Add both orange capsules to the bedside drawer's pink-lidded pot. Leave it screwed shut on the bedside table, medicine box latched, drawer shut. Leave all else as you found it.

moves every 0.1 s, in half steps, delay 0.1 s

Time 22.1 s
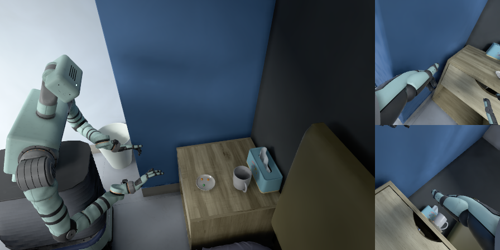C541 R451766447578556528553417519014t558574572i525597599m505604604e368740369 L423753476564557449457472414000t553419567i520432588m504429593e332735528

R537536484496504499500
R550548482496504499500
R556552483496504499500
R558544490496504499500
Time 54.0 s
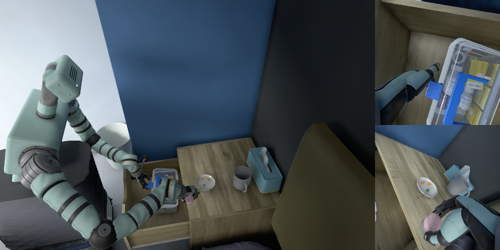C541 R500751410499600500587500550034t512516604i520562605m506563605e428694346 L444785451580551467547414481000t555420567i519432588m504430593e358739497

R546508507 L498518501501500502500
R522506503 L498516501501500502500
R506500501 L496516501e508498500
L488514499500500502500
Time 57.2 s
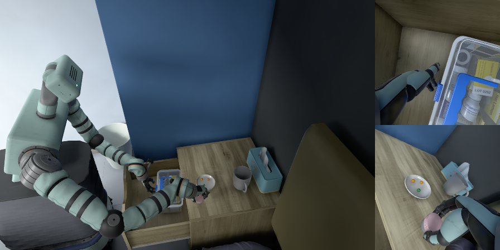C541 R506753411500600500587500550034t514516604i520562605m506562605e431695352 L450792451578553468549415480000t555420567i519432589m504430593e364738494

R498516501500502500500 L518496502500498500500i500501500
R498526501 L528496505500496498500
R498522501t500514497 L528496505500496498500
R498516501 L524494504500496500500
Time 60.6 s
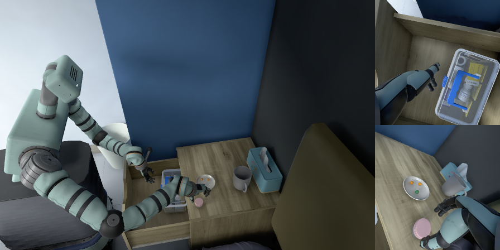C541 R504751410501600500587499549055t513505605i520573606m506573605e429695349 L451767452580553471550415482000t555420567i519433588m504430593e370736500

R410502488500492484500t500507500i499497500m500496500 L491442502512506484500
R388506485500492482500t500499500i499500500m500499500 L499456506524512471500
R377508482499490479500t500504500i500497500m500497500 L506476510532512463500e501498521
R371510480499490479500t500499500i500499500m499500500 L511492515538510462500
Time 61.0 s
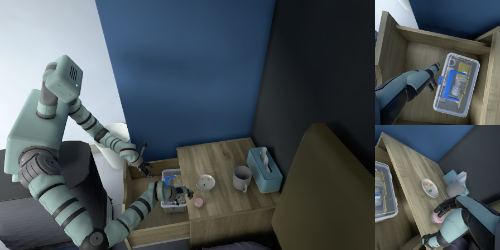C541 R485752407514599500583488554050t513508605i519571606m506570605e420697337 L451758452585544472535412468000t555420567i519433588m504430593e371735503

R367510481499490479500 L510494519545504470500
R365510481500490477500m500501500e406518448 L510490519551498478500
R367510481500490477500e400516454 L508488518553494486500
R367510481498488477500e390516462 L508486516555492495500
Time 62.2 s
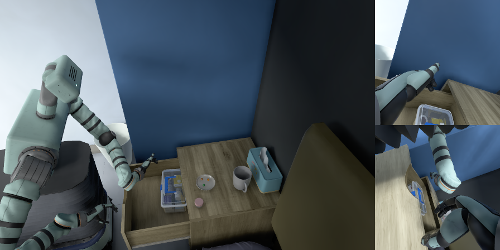C541 R403762394560580506554453570049t513508605i520570606m506570605e347698314 L455754463591532529532492406000t555420567i519433588m504430593e385727489

R494582500 L496496509513492499500e502496484
R508562502 L497496503504498499500e507496498
R521534505
R535512507502502500500
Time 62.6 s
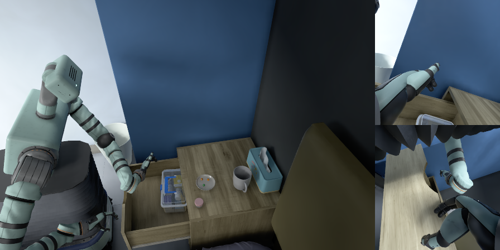C541 R403779394561579507553453571049t513508605i520570606m506570605e346707320 L454754465589529536537501407000t555420567i519433588m504430593e384727485

R551502509506510501500
R565500514507516504500
R586502517511522505500
R598502518516528504500m499503501e526554546
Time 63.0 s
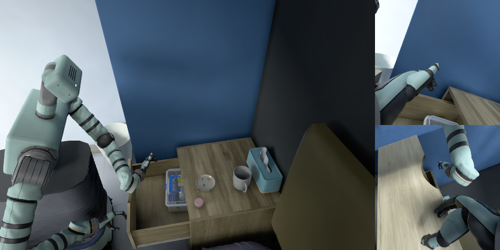C541 R418780398560580506561450561048t513508605i520570606m506568605e350715326 L454754465589529536537500407000t555420567i519433588m504430593e384727485

R602502519517530504500e533556551
R602502521517530504500m498504501e535556558
R600502521517532506500m498504500e540554562
R600502521517532506500e548550565
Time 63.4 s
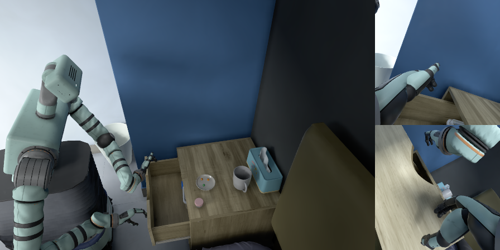C541 R438782402559581503573445541049t513508605i520570606m506569606e355725335 L454754465589529536537500407000t555420567i519433588m504430593e384727485

R599502523516530504500e553546569
R600502521516530504500e556540572
R598502520516528504500e560532573
R590500520516526504500m500504500e559522570
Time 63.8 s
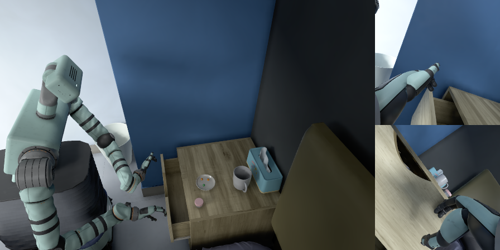C541 R461783406557582501581444516049t513508605i520570606m505570605e366735349 L454754465589529536537500407000t555420567i519433588m504430593e384727485

R570498516511520505500
R551498511507514504500
R533496506
R523496506502502500500
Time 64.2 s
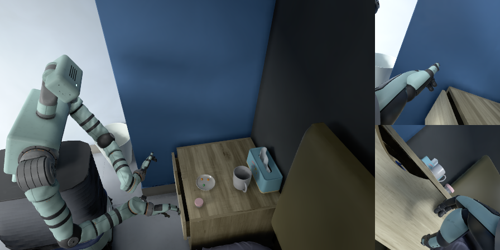C541 R475784409554584500584446501050t513508605i520570606m505572605e376738362 L454754465589529536537500407000t555420567i519433588m504430593e384727484

R521496505500502500500m500501500
R522496503
R520496503500500500500
R520496503
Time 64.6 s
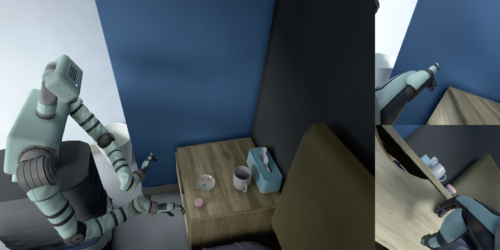C541 R480784410554584499584446500050t513508605i520570606m505571605e381738365 L454754465589529536537500407000t555420567i519433588m504430593e384727484

R519498505m501502500
R514494503
R492474500 L498496501
R474452496500496502500t500497500i500503500m501506501e484496467
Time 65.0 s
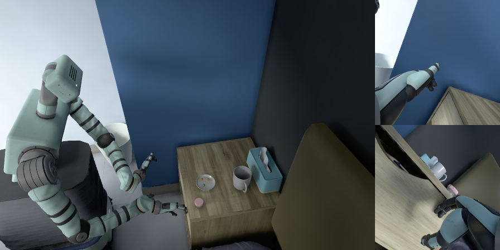C541 R483783410554584500584446499049t513508605i520570606m505570605e384738366 L454754465589529536537500407000t555420567i519433588m504430593e384727484

R476432490498482510500m500504500e503480431
R489418487496466517500m500501500e535456402
R503416488497456522500e572428392
R520418493495456528500e603402400
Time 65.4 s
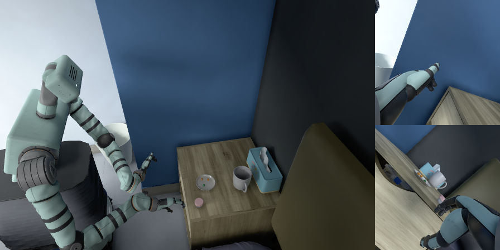C541 R480766408544589509587455519055t513505605i520573606m506574605e389729346 L454754465589529536537500407000t555420567i519433588m504430593e384727485

R553426501491468537500e635392447
R584434509487482542500e646394500
R594442511486492540500
R588450512487498536500
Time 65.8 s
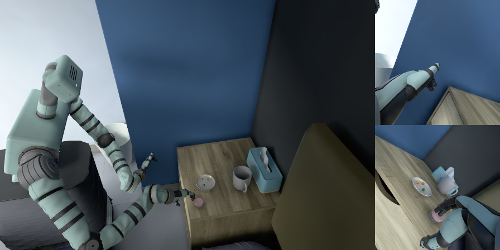C541 R495753410516599505592483536055t513505605i520573606m506574605e417707343 L454754465589529536537500407000t555420567i519433588m504430593e384727485

R569460511491500529500
R547470510493500519500
R523482506496500509500
hold
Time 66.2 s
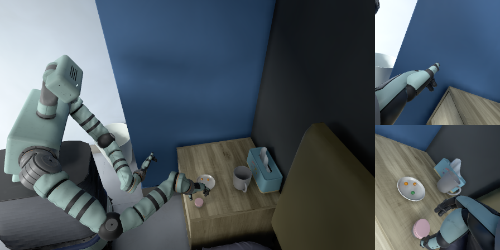C541 R506748411500600500593500537055t513505605i520573606m506574605e428700352 L454754465589529536537500407000t555420567i519433588m504430593e384727485

hold
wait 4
L496494501
hold
hold
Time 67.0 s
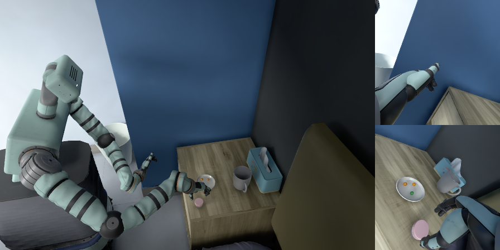C541 R506748411500600500593500537055t513505605i520573606m506574605e429700353 L454754465589529536537500407000t555420567i519433588m504430593e384727485

hold
Lt501502502i500499502
Lt509518512i499495509m500508497
Lt505545528i497487515m500522488
Lt482568535i495484513m501530477
Lt453575526i495488507m501524476
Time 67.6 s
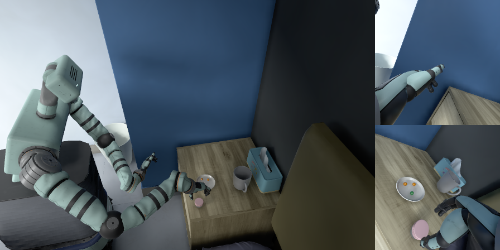C541 R506748411500600500593500537055t513505605i520573606m506574605e429700353 L454754465589529536537500407000t563445584i517423601m504444587e384727485

Lt454552513
Lt471526501i498496499
Lt491512497i499497499m500502495
Lt495506498m500502496
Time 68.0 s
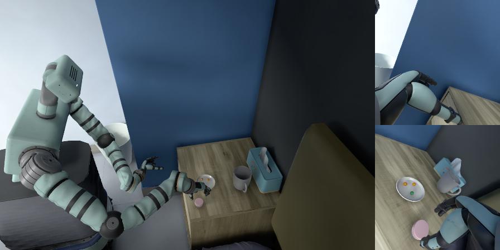C541 R506748411500600500593500537055t513505605i520573606m506574605e429700353 L454754465589529536537500407056t517506605i513413604m505462566e384727485

Lt496504499i500499500
hold
hold
Lt499500500
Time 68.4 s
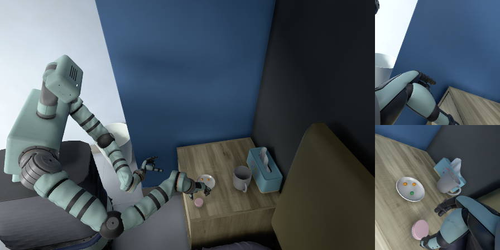C541 R506748411500600500593500537055t513505605i520573606m506574605e429700353 L454754465589529536537500407061t513511603i513411604m505464563e384727485

R497496505 B501500499
R492496515500498500500 B503500495
R487496526500496500500 B506499490
R485498537500494500500 B509498486
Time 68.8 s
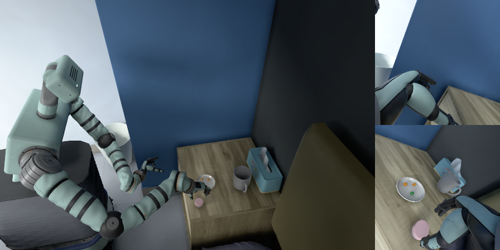C541 R506748411500600500593500537055t513505605i520573606m506574605e429700353 L455754464589529535536500407061t513511603i513411604m505464563e385727484

R482498541500492500500 B510498484
R480496543500492500500 L498496502 B511498483
R481494543500494500500 B511499483
R485494536500496500500 B509499485
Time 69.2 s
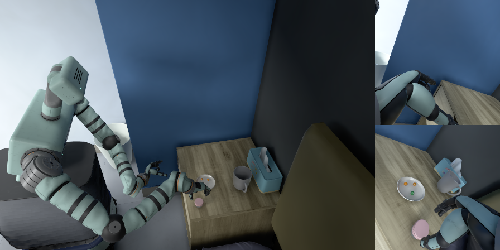C541 R506748411500600500593500537055t513505605i520573606m506574605e431701351 L462754457591529530532500405061t513511603i513411604m505464563e391727481

R487496528500496500500 B507499489
R491494515 B504499494
R495494507
R495496505 B500500499
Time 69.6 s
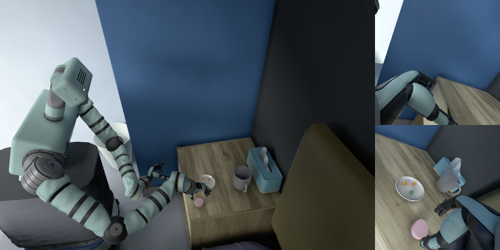C541 R506748411500600500593500536055t513505605i520573606m506574605e432702350 L465754453591529528529500404061t513511603i513411604m505464563e396727479

R495496507500498500500 B501500497
R494496511 B503500496
R494498515500498500500 B504499495
R491498519500496500500 B504499493
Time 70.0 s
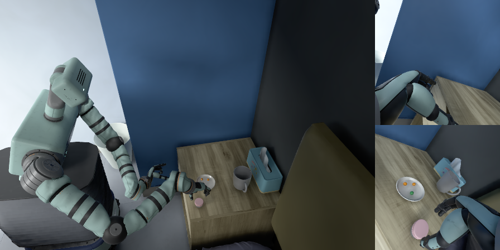C541 R506748411500600500593500537055t513505605i520573606m506574605e432703350 L466754451592529527528500404061t513511603i513411604m505464563e398727478

R489496523 B505499491
R488494527500496500500 B506499490
R488496527500496500500 B507499489
R486496531500496500500 B507499488
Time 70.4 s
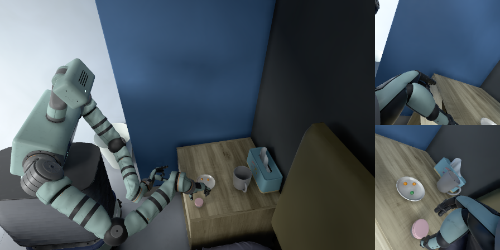C541 R506748411500600500593500537055t513505605i520573606m506574605e432703349 L469754447592529524525500403061t513511603i513411604m505464563e401727476

R486496535500494500500 B508499487
R484496537500494500500 B509499487
R483496537500494500500 B509499486
R483496539500494500500 B509498485
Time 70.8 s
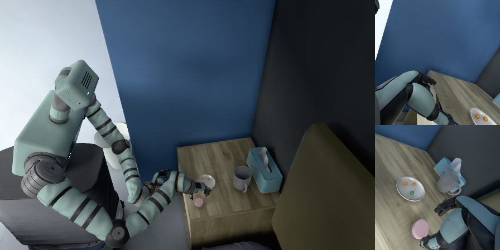C541 R506748411499600500593501537055t513505605i520573606m506574605e434705348 L473754441593529521522500402061t513511603i513411604m505464563e406727473

R483496541500494500500e509500521 B510498484
R482498541500494500500 B510498484
R482496541500494500500 B510498483
R480494543500494500500 B511499483
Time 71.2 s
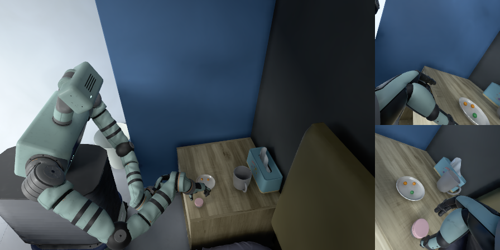C541 R506748410499600500593501536055t513505605i520573606m506574605e435706346 L478754432594529515516500401061t513511603i513411604m505464563e414727467

R481496544500494500500 B511499483
R482498542500494500500 B510498483
R482496540500492500500 B510498484
R483496540500492498500 B510498484
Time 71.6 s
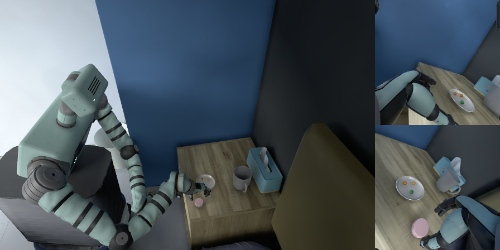C541 R506748410500600500593501536055t513505605i520573606m506574605e437707345 L483754424595529510511500401061t513511603i513411604m505464563e420727462

R483498541500494500500 B510498484
R484496539500494500500 B509499485
R484494537500494500500 B509499486
R484494535500496500500 B508499487
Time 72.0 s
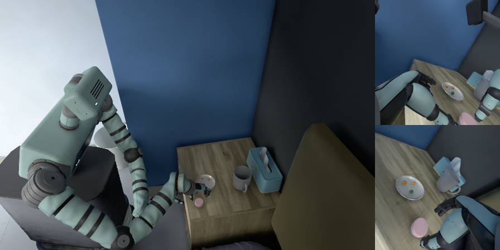C541 R506748410500600500593500536055t513505605i520573606m506574605e437708344 L486754417595529506507500400061t513511603i513411604m505464563e425727459

R487498533502496500500 B508499488
R487496529500496500500 B507499488
R489496527500496500500 B506499489
R488496523500496500500 B506499491
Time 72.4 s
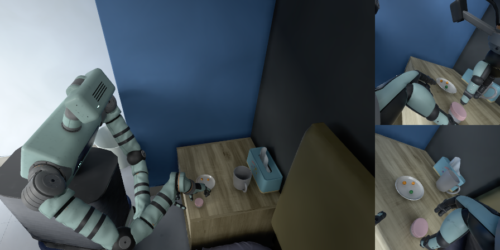C541 R506748410500600500593500536055t513505605i520573606m506574605e438709343 L489754410596529502502500400061t513511603i513411604m505464563e430727454

R490496519500496500500 B505499492
R492498517 B504499493
R492496515500498500500 B504499495
R493496511 B503500496
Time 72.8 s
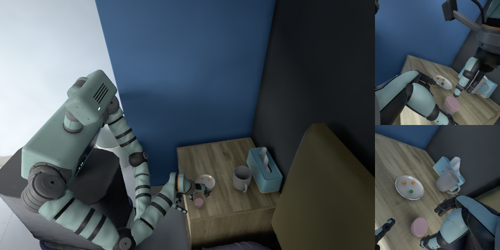C541 R506748410500600500593500536055t513505605i520573606m506574605e439709343 L491754407596529500500500400061t513511603i513411604m505464563e433727451

R497498506
hold
hold
hold
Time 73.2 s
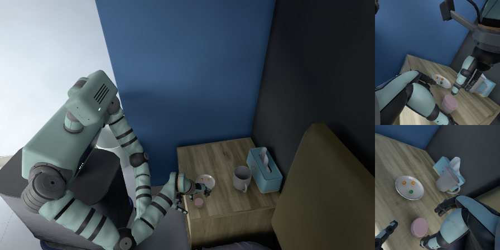C541 R506748410500600500593500536055t513505605i520573606m506574605e439710343 L491754406596529500500500400061t513511603i513411604m505464563e433727451

hold
hold
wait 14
R498502502500514500500
R500508502500528500500t500507500i500497500m499496500 L500498502t500497501i500502501
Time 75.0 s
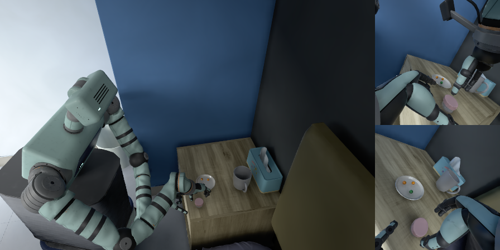C541 R506748410499600500595501532055t513505605i520573606m506574605e439710344 L491754406596529500500500400061t513511603i513411604m505464563e433727451

R500514502500538498500t500501500i500499500m500498500 L512514510t500492501i500508501
R501516504500544498500t500506500i500497500m500497500 L523528519t500488501i500511501e527488502
R501518504498544500500t500498500i501500500m500500499 L529532522t500488501i500511501e516490502
R501518504498542500500m499500500 L531532520t500489500i500511500
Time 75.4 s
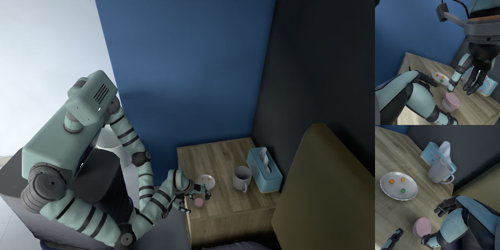C541 R507753410499600500600501501049t513509605i520571606m506571605e437715351 L496760409596529500500501400044t513500605i513422605m505464563e437726451

R499516504498534498500i500501500m500501500 L530522512498502502500t500491501i500511501m500500499
R498518502500522498500 L529512506t500499500i500501500m500499500e512486488
R498522500500510498500 L529504504t500500499i500501500e518482483
R498524500t500501500i500498500m500497500 L527500502t500486498i501514498m500500499e516482484
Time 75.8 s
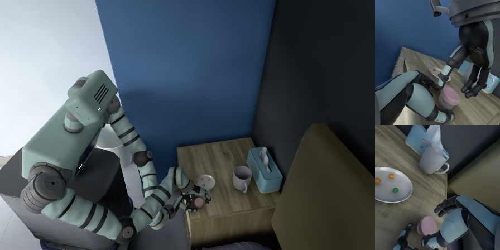C541 R507757411500600500599500483052t513507605i520572606m505572605e436717357 L502764411596529500499500400035t513494605i513429606m505463562e439723450

R498514500t500504500i500496500m500495500 L514498500t500502500i500501500m501500500e509490489
R498502500500500500500i500496500 Lt500497500i500501500
Ri500495500m500495500 Lt500505500i500493500m500500501
Rt500503500i500495500m500495500 Li500496500
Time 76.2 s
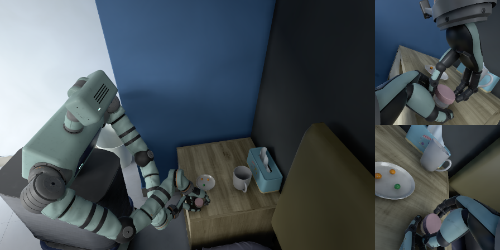C541 R507760411500600500598500482045t513510605i520568606m505567605e435717357 L505765411596530499499500400030t513490605i513432606m506463562e441721448

R500496500t500503500i500495500m500495500
Rt500504500i500494500m500495500
Rt500504500i500494500m500495500
Rt500500499i500494500m499500500
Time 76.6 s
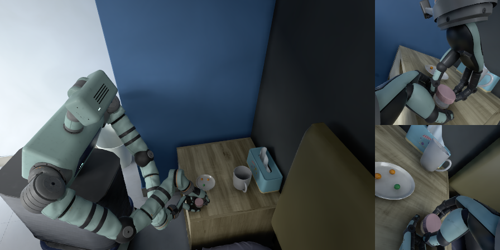C541 R507760411500600500598500482037t513512605i520562606m505562605e435717357 L505765411595530499499500400033t513492604i513429606m505463563e441721448

Rt500509499i500496499m500497499
Rt502525494i499490497m500490496
Rt504538488i498484495m500484494
Rt503530491i498487496m499487495
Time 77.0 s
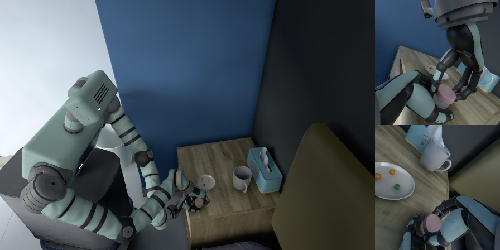C541 R507760411500600500598500482033t513515604i520560605m506561605e435717357 L505765411595530499499500400033t513492604i513429606m505463563e441721448

Rt503531491i498484496m499484495
Rt503531490
Ri498483495
Rt503533489m500484494 Lm501500500
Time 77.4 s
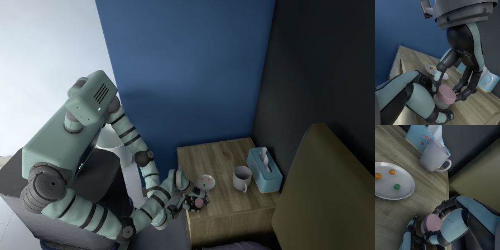C541 R507760411500600500598500482033t513515605i520560605m505561605e435717357 L505765411595530499499500400033t513492604i513429606m505463563e441721448

Rt503534488i498483495m500483494
R498502500m500483493 L500496502
R498506500t504535487i498482494m500482493 L502496502
R498508500t504536486 L502496502m500500499
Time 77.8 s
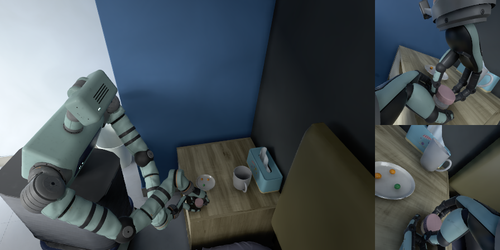C541 R507760411500600500598500482032t513515605i521560605m506561605e435717357 L505765411595530499499500400033t513492604i513429606m506463563e441721447

R498510500t505539484i497480493m499480492 L502496502500500498500e505494495
R498510500t505540483
hold
hold
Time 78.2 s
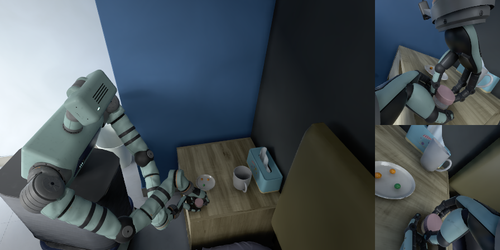C541 R507761411500600500598500482032t513515604i521559605m506560605e435717358 L506765411596529500499500400033t513492604i513429606m506463562e441720447

Lt500497500i500502500
Lt500495500i500504500m500500501
Lt500495500i500504500
Lt500495500i500504500
Lt500496500i500505500
Lt500496500i500505500
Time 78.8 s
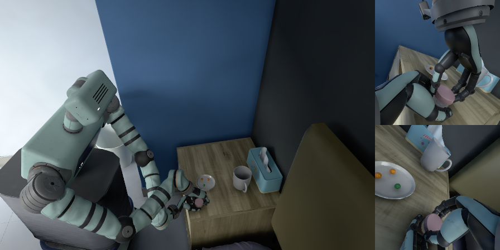C541 R507761411500600500598500482032t513515604i521559605m506560605e435717358 L506765411596529500499500400024t513486604i513434606m505463562e441720447

Lt500496500i500506500
Lt500496500i500506500
Lt500501500i500506500
Lt500493499i501508498
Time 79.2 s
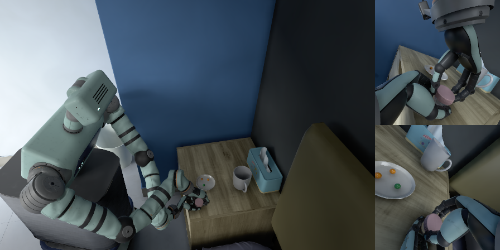C541 R507761411500600500598500482032t513515604i521559605m506560605e435717358 L506765411596529500499500400020t513485605i513440606m505463563e441720447

Lt502477494i503522493m500500498
Lt503464486i505534484m500500497
Lt504461483i506536481
Lt503463484i505535482m500500497
Lt504463484i506536482
